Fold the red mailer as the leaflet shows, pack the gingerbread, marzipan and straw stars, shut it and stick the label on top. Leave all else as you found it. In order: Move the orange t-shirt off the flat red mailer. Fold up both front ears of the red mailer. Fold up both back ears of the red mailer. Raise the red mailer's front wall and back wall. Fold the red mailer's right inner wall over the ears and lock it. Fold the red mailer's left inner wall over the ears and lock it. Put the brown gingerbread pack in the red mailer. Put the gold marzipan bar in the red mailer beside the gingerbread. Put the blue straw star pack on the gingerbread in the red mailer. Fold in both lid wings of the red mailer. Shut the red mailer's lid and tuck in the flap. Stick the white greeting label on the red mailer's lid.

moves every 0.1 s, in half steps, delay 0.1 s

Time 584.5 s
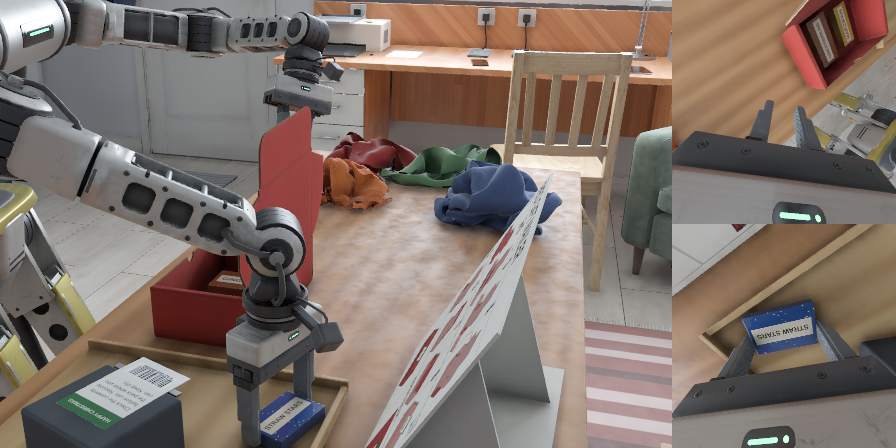C520 R479628441500600500444500417082e414542436 L475589578487590459414469460030e428547649

R500416500e482456483
R493410503
R471418515500496500500
R442436526500492500500
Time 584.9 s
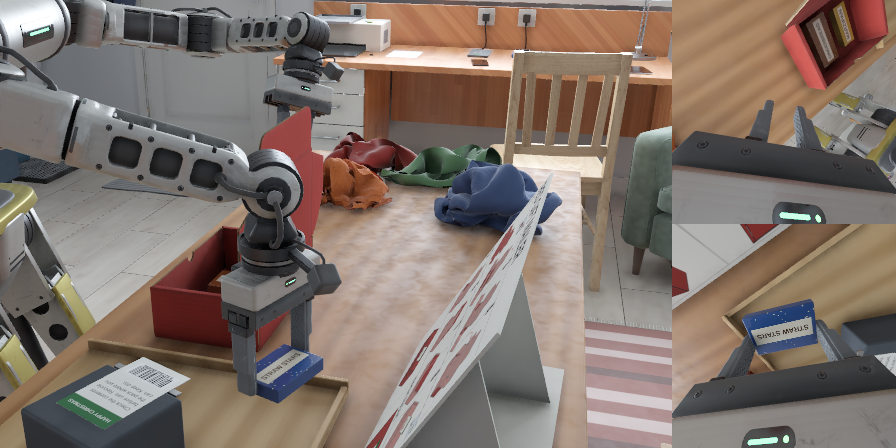C520 R478610442500600500444500417082e411534433 L475589578487590459414469460030e428547649

R419464536502490501500
R408490542501488503500
R402502543501488503500
R404502547502488501500
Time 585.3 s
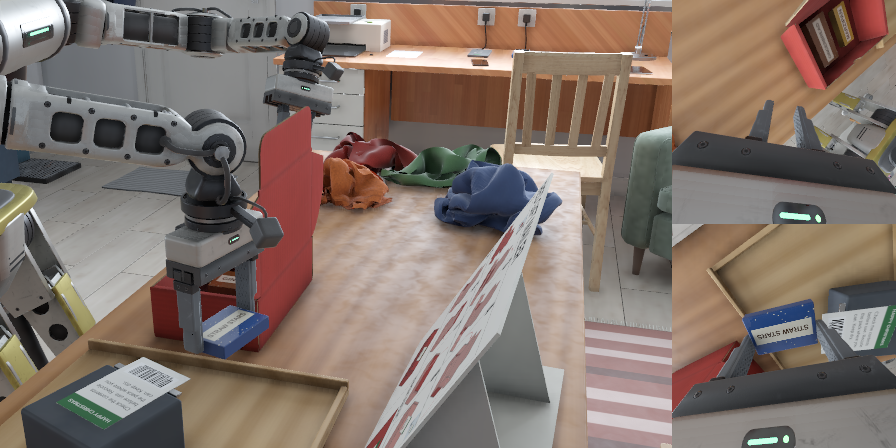C520 R461604450500600500451500413082e397531425 L475589578487590459414469460030e428547649

R416500559502488501500
R435500574499488502500
R471502588499488502500e528492509
R505502599502488501500e567488522
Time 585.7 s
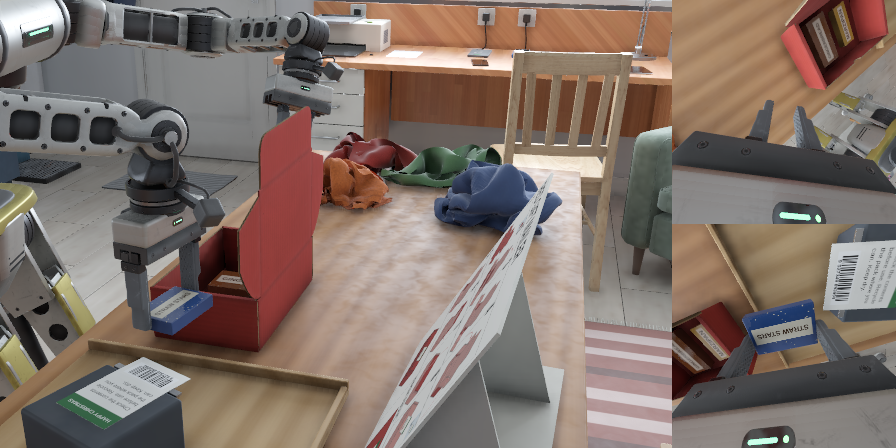C520 R445603463500600499458499409082e387533422 L475589578487590459414469460030e428547649

R523500604502488501500e590488538
R527500604500488500500
R527500604500488500500
R527500604503488499500
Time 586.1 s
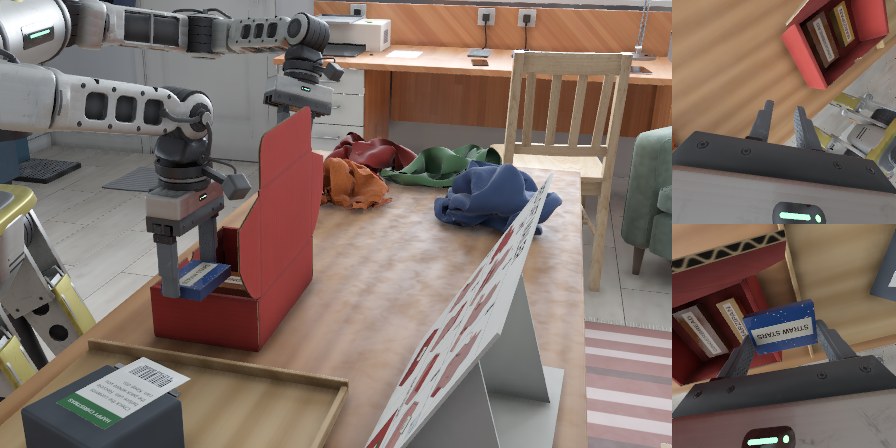C520 R449604485500600499467499406082e404530429 L475589578487591460414470460030e429547649

R527500604503490499500
R526500603501492498500e577496572
R526500603e573496582
R527504601
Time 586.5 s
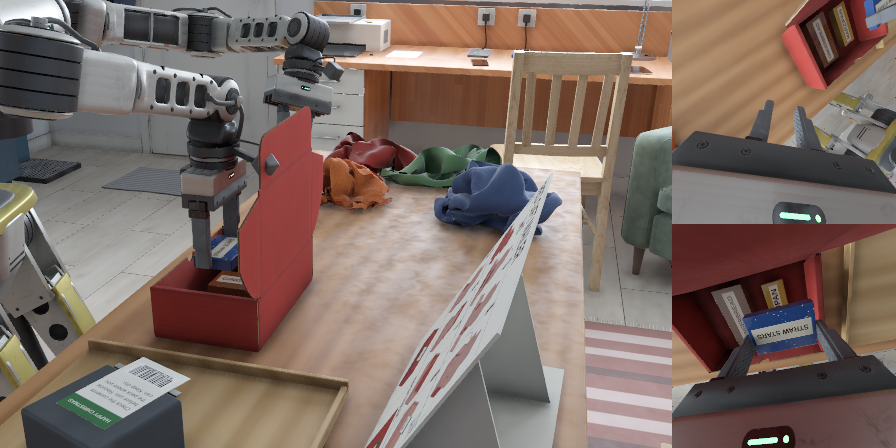C520 R455604508500600500473500404082e422530443 L475589578487591460414470460030e428547649

R525522590
R518540574
R510560543
R505566515
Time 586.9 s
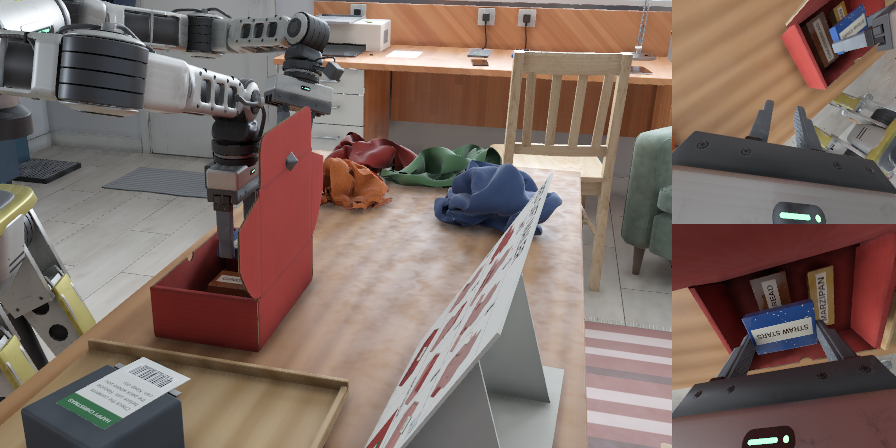C520 R459610526500600500473500404082e434533460 L475589578487591460414470460030e429547649

R502560501e504528512
R500548500500500500500e504518512
R500530500
R498518499500500500512
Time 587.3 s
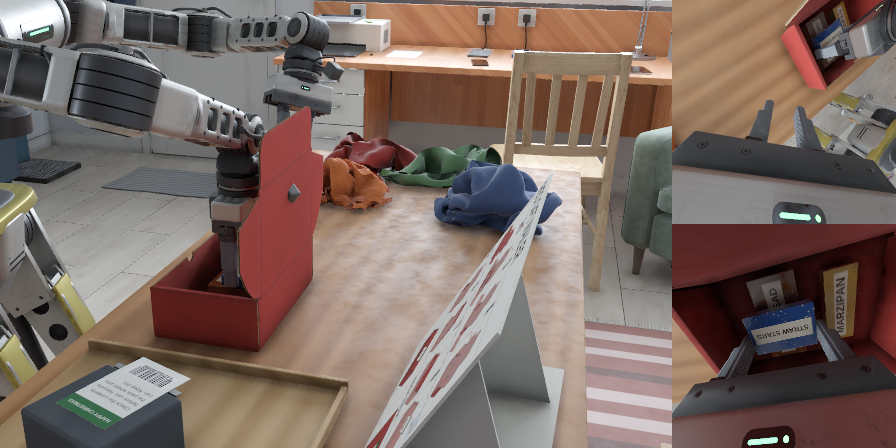C520 R460622527500600500473500404082e436539464 L475589578487590459414470460030e428547649

R501508498
hold
hold
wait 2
R500464500 L510488485490512493500
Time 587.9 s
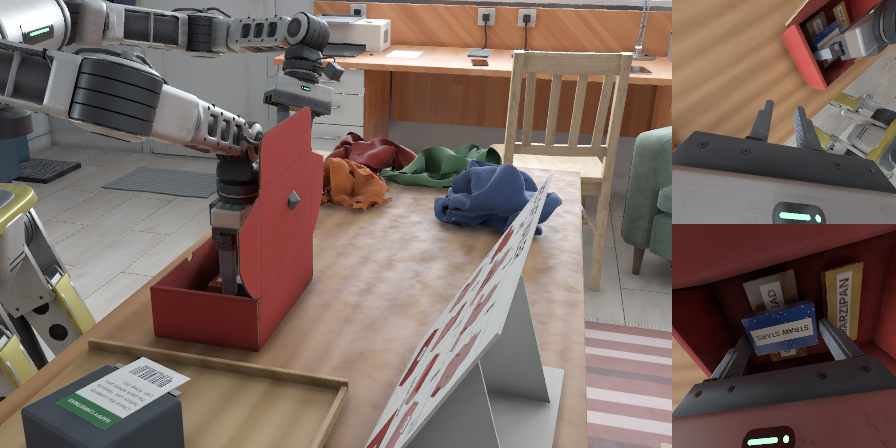C520 R460623526500600500473500404094e436541464 L475589578487590459414469460030e428547649

R500426500 L520476470480522487503
R499402497 L524472463477526485500
R498402492501498498484 L526472464477526485508
R496422481504486493500 L526472464477528485500
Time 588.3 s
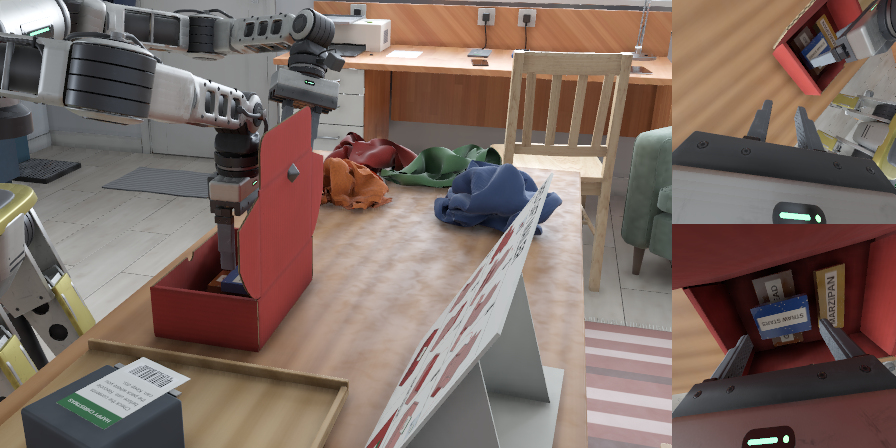C520 R460610526500600500473500404094e435534461 L478585573488586451407472475033e430548646

R494452470509474487472e470470451 L524472463477528485500
R492474461509468482500 L524472463477526485500
R492482457509468482484 L524470463477526485500
R492488454511468483500 L523472465477526485500
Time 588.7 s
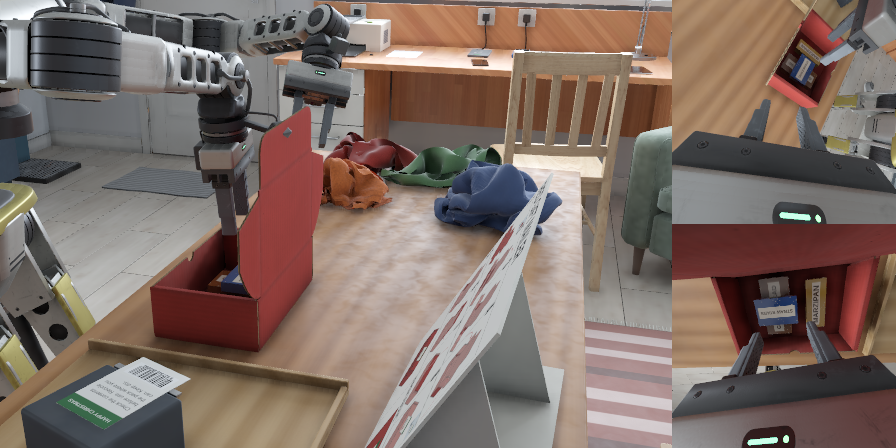C520 R458598520509599506489507401061e428528451 L484579566486578439402481498038e433549640

R492490454512466482484 L523472465475526484503
R490492453510466481500 L526472464475526484500
R490492453509468482483 L524474468478524486500
R491492451509468482500 L514484478487514491500
